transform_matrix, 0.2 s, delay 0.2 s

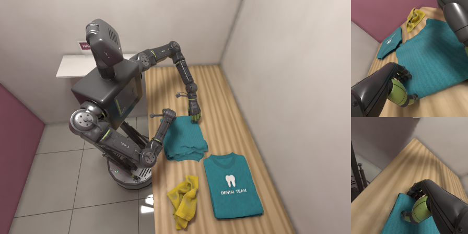R 228 183 30, 2 -4 -100, -49 87 -4, 46, tips 15 16 124, 21 77 125, 4 77 125, -12 78 122, -28 80 109. L 387 288 29, 3 -3 -100, -66 75 -5, 46, tips 15 -16 125, 21 -77 125, 4 -77 125, -12 -78 122, -28 -80 109. Base. Camera 498 -409 1020, -18 54 -82, 91 41 7
right matrix: -0.871 -0.491 0.020 0.228 -0.491 0.870 -0.039 0.183 0.001 -0.044 -0.999 0.030; gripper: 0.046; thumb: 0.015 0.016 0.124; index: 0.021 0.077 0.125; middle: 0.004 0.077 0.125; ring: -0.012 0.078 0.122; little: -0.028 0.080 0.109
left matrix: -0.753 -0.657 0.029 0.387 -0.658 0.752 -0.035 0.288 0.001 -0.045 -0.999 0.029; gripper: 0.046; thumb: 0.015 -0.016 0.125; index: 0.021 -0.077 0.125; middle: 0.004 -0.077 0.125; ring: -0.012 -0.078 0.122; little: -0.028 -0.080 0.109
base: 0.000 0.000 0.000

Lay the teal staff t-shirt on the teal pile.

right matrix: -0.871 -0.491 0.020 0.228 -0.492 0.870 -0.039 0.183 0.001 -0.044 -0.999 0.023; thumb: 0.015 0.016 0.125
left matrix: -0.753 -0.657 0.029 0.388 -0.658 0.752 -0.035 0.289 0.001 -0.045 -0.999 0.022; thumb: 0.015 -0.016 0.124
